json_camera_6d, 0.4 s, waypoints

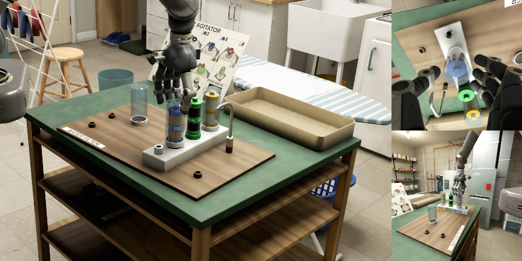R -55 -86 1531, -7 90 43, -52 -40 76, 65, tips 0 -45 176, 30 42 178, 0 43 179, -30 42 178. Base. Camera 754, 5 -91 -41
{"arm": {"position": [-0.055, -0.086, 1.531], "rotation": [-0.854, 0.168, -0.493, -0.515, -0.404, 0.755], "gripper": 0.065, "thumb": [0.000, -0.045, 0.176], "index": [0.030, 0.042, 0.178], "middle": [0.000, 0.043, 0.179], "ring": [-0.030, 0.042, 0.178]}, "base": [0.000, 0.000, 0.000]}

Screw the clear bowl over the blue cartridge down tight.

{"arm": {"position": [-0.055, -0.085, 1.531], "rotation": [-0.412, 0.350, -0.841, -0.907, -0.241, 0.345], "gripper": 0.050, "thumb": [0.000, -0.034, 0.176], "index": [0.030, 0.031, 0.178], "middle": [0.000, 0.032, 0.178], "ring": [-0.030, 0.032, 0.178]}, "base": [0.000, 0.000, 0.000]}
